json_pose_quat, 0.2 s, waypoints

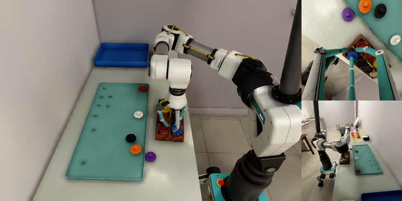R 405 -74 99, 1 -3 -100, 18 -98 3, 30, tips 0 -21 199, 18 11 199, -18 11 199. Base. Camera 482 488 753, 2 -74 -67, -100 -3 0
{"arm": {"position": [0.405, -0.074, 0.099], "rotation": [0.016, 0.996, 0.089, 0.003], "gripper": 0.030, "thumb": [0.000, -0.021, 0.199], "index": [0.018, 0.011, 0.199], "middle": [-0.018, 0.011, 0.199]}, "base": [0.000, 0.000, 0.000]}

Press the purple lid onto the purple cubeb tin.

{"arm": {"position": [0.444, -0.034, 0.102], "rotation": [0.007, 0.998, -0.064, 0.000], "middle": [-0.019, 0.011, 0.199]}}
